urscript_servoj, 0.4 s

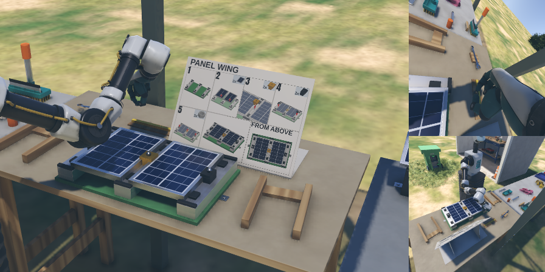R joints 44 37 80 61 -97 -43, 558 -409 128, 0 0 -100, 70 71 0, 2, tips 18 34 106, 19 57 108, 6 44 66, -10 42 58, -21 41 53. Torso joints 340. Base. Camera -871 -909 811, 87 17 -47, 20 -98 2
servoj([0.7613, 0.6425, 1.3891, 1.0646, -1.6944, -0.7461])
rq_move(249)
set_thumb([0.018, 0.034, 0.106])
set_index([0.019, 0.057, 0.108])
set_middle([0.006, 0.044, 0.066])
set_ring([-0.010, 0.042, 0.058])
set_little([-0.021, 0.041, 0.053])
set_torso([0.340])
set_base([0.000, 0.000, 0.0000])

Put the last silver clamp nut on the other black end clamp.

servoj([0.7567, 0.6410, 1.4039, 1.0629, -1.6964, -0.7369])
rq_move(255)
set_thumb([0.018, 0.036, 0.104])
set_index([0.019, 0.054, 0.106])
set_base([-0.020, 0.067, -0.0838])
